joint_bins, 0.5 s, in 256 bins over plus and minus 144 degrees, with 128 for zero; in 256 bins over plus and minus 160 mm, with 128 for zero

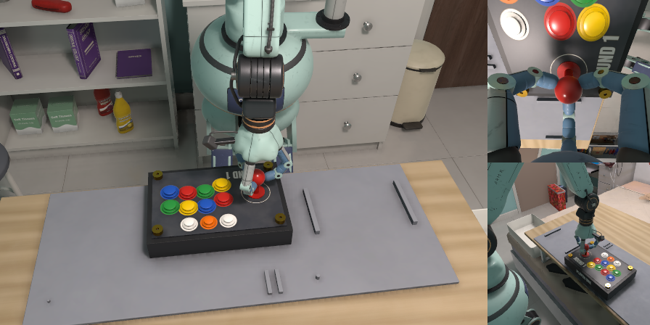R joints 3 25 122 1 25 -160, 391 -22 875, 0 0 -100, -91 41 0, 29, tips 0 -23 132, 19 11 132, -18 11 132. Torso joints 283. Base. Camera 1059 -87 1583, -71 4 -70, 5 100 1

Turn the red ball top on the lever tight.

128 128 128 127 128 181 25 128 128 128 128 128 128 128 128 128 128 128 128 128
